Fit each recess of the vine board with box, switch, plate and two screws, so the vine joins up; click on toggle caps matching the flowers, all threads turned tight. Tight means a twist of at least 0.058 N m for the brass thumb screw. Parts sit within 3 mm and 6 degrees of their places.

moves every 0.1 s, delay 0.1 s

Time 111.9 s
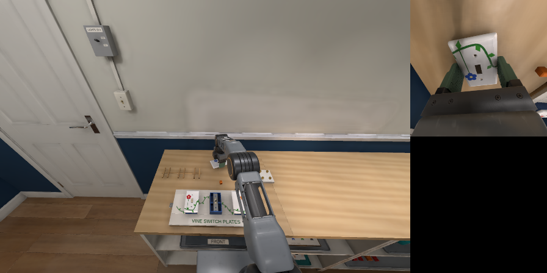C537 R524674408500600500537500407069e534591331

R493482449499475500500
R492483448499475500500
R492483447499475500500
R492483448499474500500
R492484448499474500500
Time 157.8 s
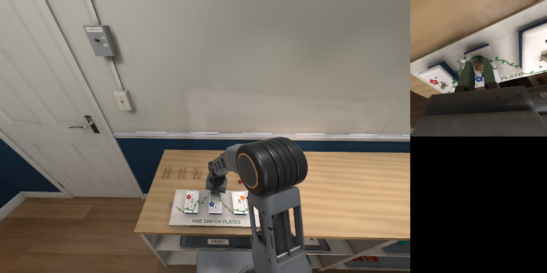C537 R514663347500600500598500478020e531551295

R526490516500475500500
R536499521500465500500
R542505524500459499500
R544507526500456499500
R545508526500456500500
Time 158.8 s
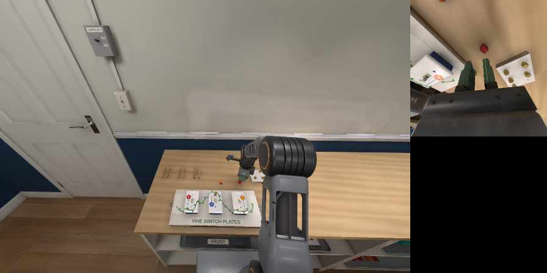C537 R556665372500600500534500594020e548559308

R545507526501456499500
R545507526501455499500
R542507525501457500500
R539507524500461500500
R531506519500469499500
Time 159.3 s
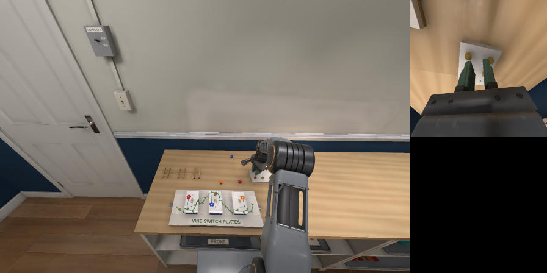C537 R580669386499600500454500589020e560571318

R521504513501478500500
R512502507501487500500
hold
hold
hold
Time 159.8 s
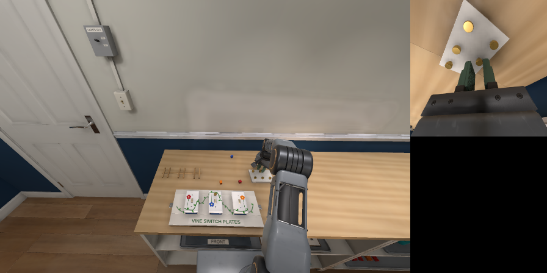C537 R588670391500600500431500572020e565579322

hold
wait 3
R500506501
R500513502500499500500
R500514502
R500510501
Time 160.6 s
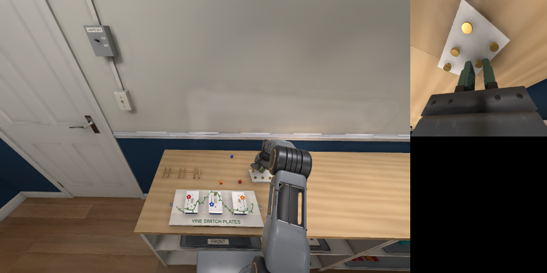C537 R588673392500600500430500572020e565580323

R500505500
hold
hold
hold
R500500500500500500480
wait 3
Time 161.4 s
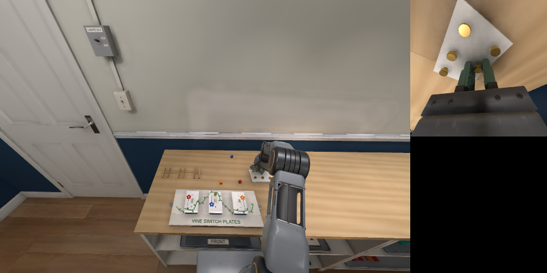C537 R588676392500600500430500572020e566582324

hold
hold
hold
hold
R500491500
R498482499
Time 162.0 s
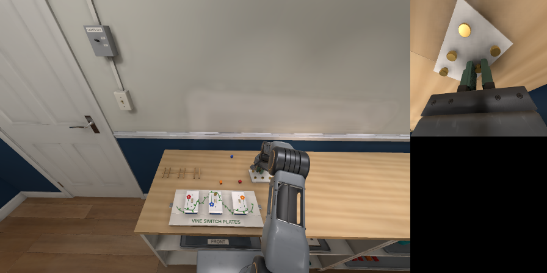C537 R588675392500600500430500572014e566582324

R490477492500497500500
R481477485500493500500
R471482477500489500500
R463489471499487500500
R460493469499486500500
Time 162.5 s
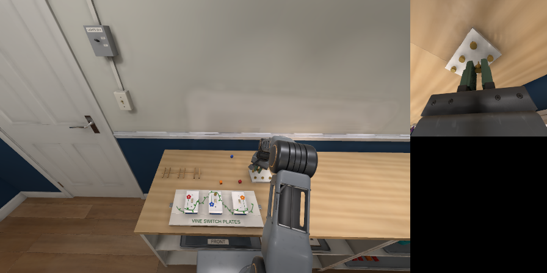C537 R578665384500600501422500562014e561570317

R460494468500485500500
R460494468500485500500
R460493469499485501500
R460494469499485501500
R460494468500486500500
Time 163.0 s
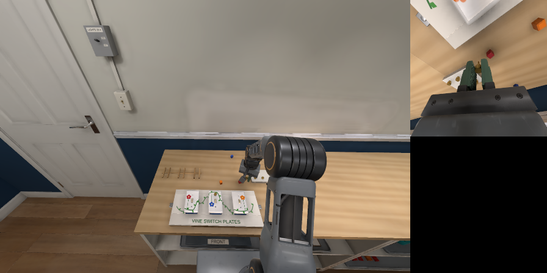C537 R556661366500600500407500538014e550556305

R460494468500486500500
R460494469499485501500
R460494469499485501500
R460494469500486500500
R460494469500486500500
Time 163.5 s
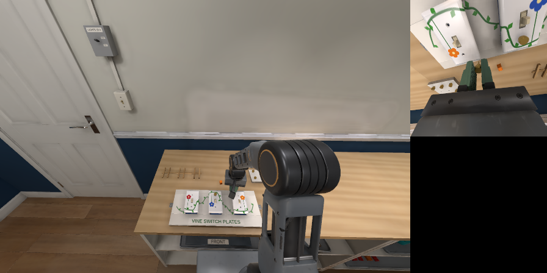C537 R534658348500600500401500511014e541548292

R460494469499485501500
R463497472499487501500
R469502476500489500500
R479509485500493500500
R490513493499496501500
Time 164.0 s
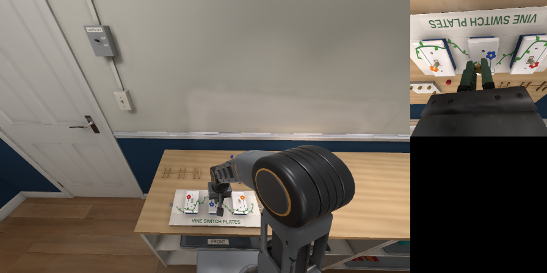C537 R515658333501600501401501486014e535544281

R497510499
R499503500500500500500
hold
hold
hold
hold
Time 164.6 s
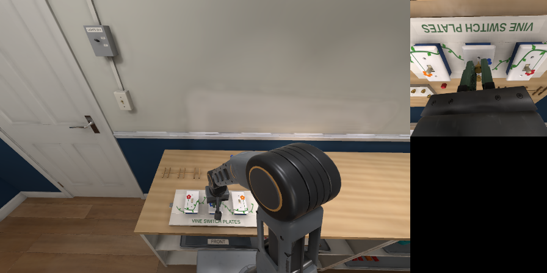C537 R514661332500600500401500485014e533545283

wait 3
R500503500
R500505500
R500505500
R500504500
R500503500501500500500
R500503499
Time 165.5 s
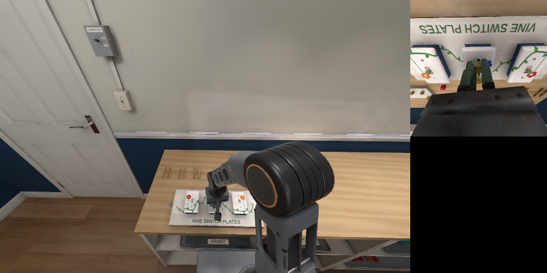C537 R514663332500600500401500485014e532546285

R500503498
R500503499
hold
hold
R500497500
R500491500
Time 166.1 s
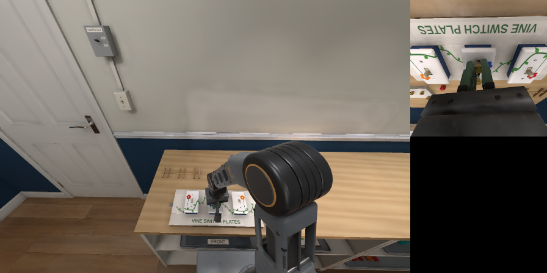C537 R513664332500600501401500485014e532546285

R501491500
hold
R500500500
hold
hold
hold
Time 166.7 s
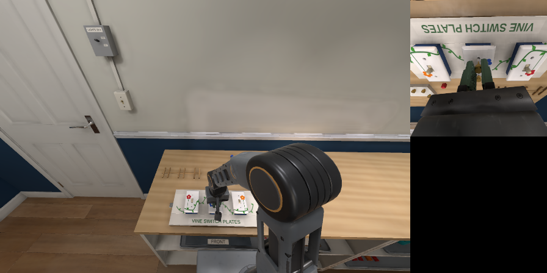C537 R514661331500600501401500485014e533545283

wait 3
R500504500
R500507500499499500500
R500506499
R500504499
R500503499
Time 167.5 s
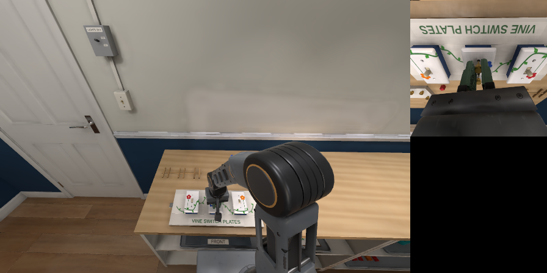C537 R514663331500600500401500484014e532546285

R500503500
hold
hold
hold
R500504500
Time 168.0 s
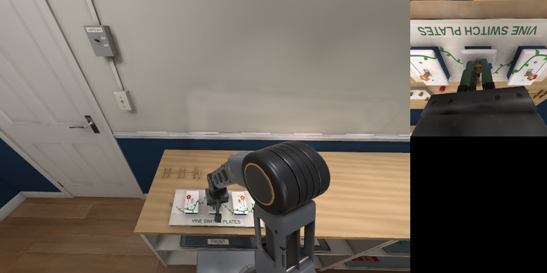C537 R514664331500600500401500484014e532546286

R500507500
R500506500
hold
hold
R500502500500525500500
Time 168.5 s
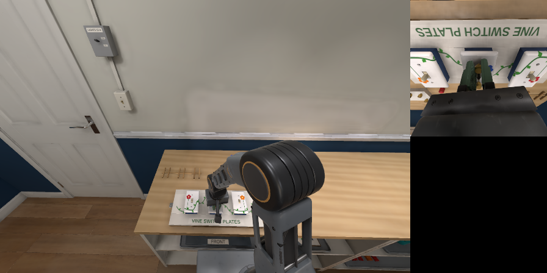C537 R514666331500600500401500484013e531547287

R500502500500549500500
R500502500500557500500
R500502500500558500500
R499502500500558500500
R499502500500558499500
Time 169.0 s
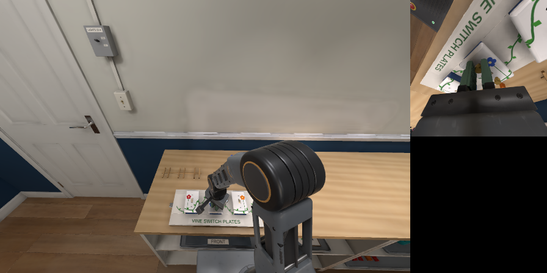C537 R514666331500600500426500568013e532547287

R499502500500559500500
R500502500500558500500
R500502500499558500500
R499502500499559500500
R499502500500558500500
